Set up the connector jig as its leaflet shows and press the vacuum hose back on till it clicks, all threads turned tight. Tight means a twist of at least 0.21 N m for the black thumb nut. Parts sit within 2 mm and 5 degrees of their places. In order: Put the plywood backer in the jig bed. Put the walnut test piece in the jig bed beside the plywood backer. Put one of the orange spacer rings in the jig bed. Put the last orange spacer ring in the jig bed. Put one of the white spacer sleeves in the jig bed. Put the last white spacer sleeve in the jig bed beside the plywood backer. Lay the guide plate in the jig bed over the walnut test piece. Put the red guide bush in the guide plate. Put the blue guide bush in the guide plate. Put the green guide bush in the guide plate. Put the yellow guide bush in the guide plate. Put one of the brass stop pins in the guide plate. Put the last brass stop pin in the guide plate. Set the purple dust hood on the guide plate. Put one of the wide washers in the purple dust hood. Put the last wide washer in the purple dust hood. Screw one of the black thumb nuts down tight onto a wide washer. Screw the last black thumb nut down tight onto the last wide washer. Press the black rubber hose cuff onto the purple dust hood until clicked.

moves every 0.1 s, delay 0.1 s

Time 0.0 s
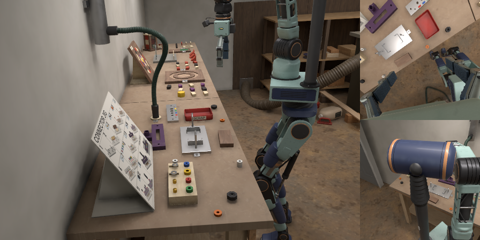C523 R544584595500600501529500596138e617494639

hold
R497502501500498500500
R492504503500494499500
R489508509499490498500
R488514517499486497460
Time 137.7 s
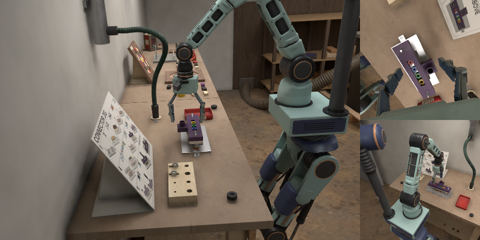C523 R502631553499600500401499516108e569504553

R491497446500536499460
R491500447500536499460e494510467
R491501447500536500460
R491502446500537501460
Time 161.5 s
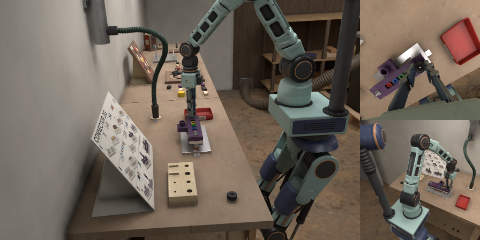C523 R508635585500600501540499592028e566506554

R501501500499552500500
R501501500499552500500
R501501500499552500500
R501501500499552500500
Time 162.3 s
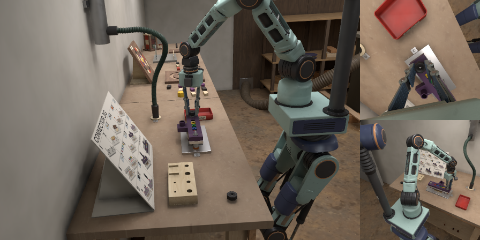C523 R509635585500600500595500469028e561511540

R501501499500551500500
R501501499499551500500
R500501499499552500500
R500501499499552499500e492517479
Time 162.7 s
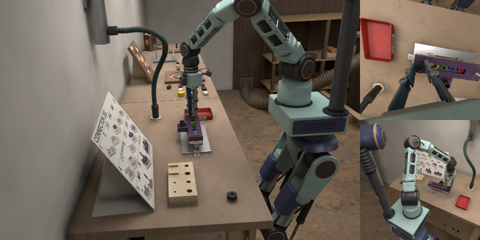C523 R509635585500600500536500407028e558516531

R500501499499552499500
R500501499499552500500
R500501499499552500500
R500501499499548500500
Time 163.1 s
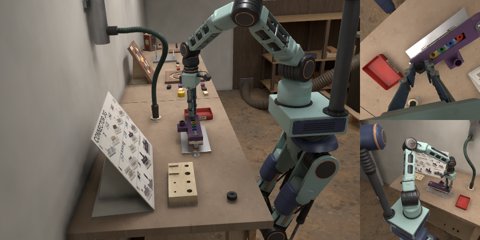C523 R509635584500600500459500409028e555523522

R500501500499530500500
hold
R500501500499501500500
hold
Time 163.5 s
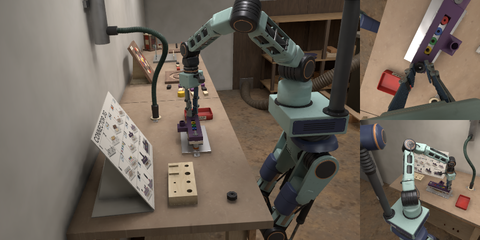C523 R509635584500600500430500429028e553527519

R500501500499500500512
R500501500499499500500
R500500500499494500500
R500499500500476500500
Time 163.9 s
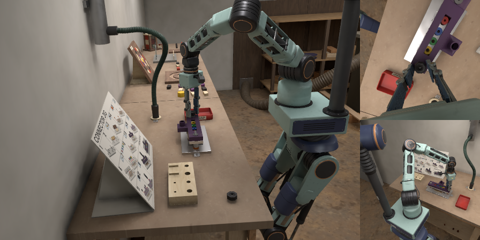C523 R509635584500600500431500428040e553527519

R500500500500458500500e504487511
R500500500500450501500
R500500501500449501500
R501500501500448500500
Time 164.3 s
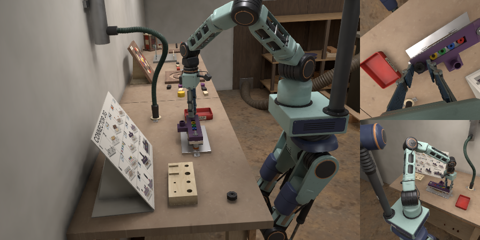C523 R509635584500600500486500401040e555522524

R500500500500448500500
R500500500500448501500
R500499501500449501500e506488517
R500499501500448500500
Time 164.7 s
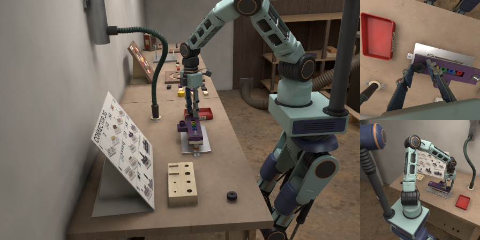C523 R509635584500600500560500420040e559515532

R500500500500448500500
R500500500500449500500
R500500501500449500500
R499500501500449501500
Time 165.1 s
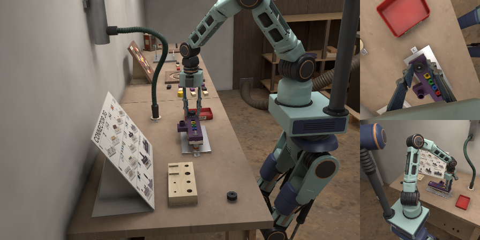C523 R509635585501600500599499486040e561511540

R500500500500448501500
R500500500500448500500
R499500500500449500500
R499500500500448500500
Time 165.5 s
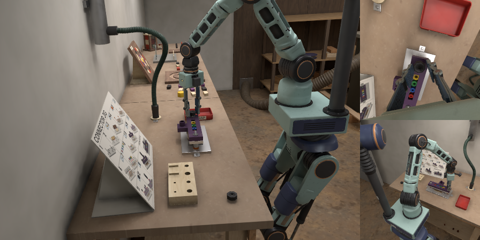C523 R509635585500600500580500561040e564508548

R500499500500449500500e504497512
R500500500500449500500
R500500500500449500500
R500500500500448500500
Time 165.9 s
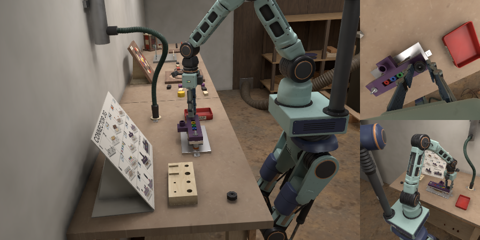C523 R509635585500600500514500599040e566506554

R500500500500449500500
R500500500500449500500
R500500500500449500500
R500500500500448500500
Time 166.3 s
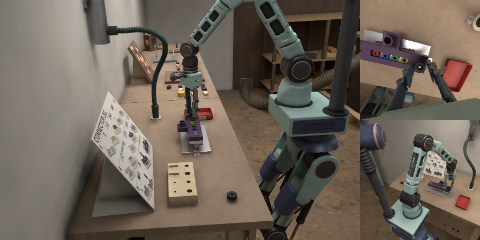C523 R509635585500600501439500580040e567505560

R500500500500449500500
R500500500500448500500e503499509
R500500500500452500481
R500500499500471500500
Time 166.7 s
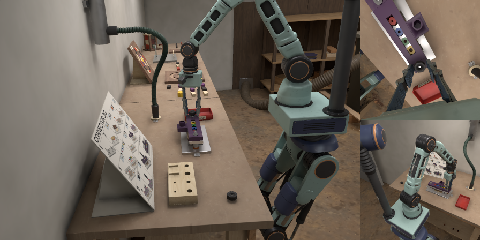C523 R509635585500600501401500515040e569505565

R500500500500495500500
R500500500500522500500
R500500500500543500500
R500500500500551500500
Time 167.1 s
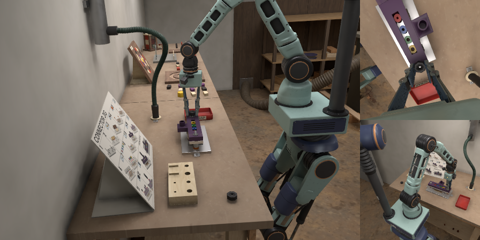C523 R509635585500600501402500521028e569505565

R500500500500552500490
R500500500500552500500
R500500500500551500500
R500500501500552500500e496502485
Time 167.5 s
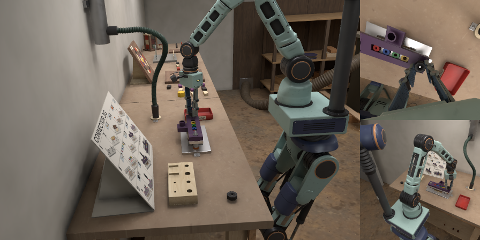C523 R509635585500600501446500584028e568505561

R500500501500552500500
R500500501500552500500
R500500501500551500500
R500500501500552500500
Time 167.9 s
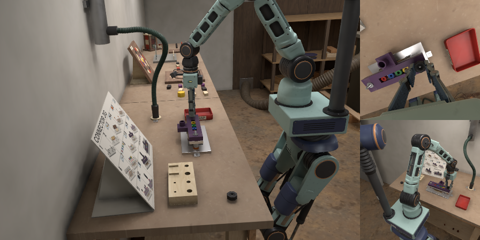C523 R509635585500600500522500598028e566506555

R500500501500551500500
R500500501500552500500e495505483
R501500501500552500500
R501500501500551500500
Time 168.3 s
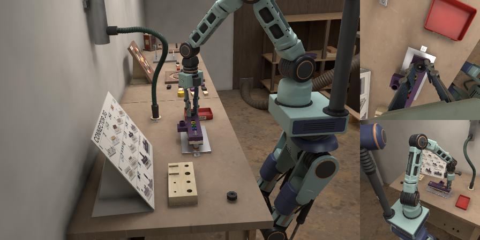C523 R509635585500600500585500553028e564508548

R501500501500551500500
R501500501499552500500
R501500500499552500500
R501500500500552499500e494511479
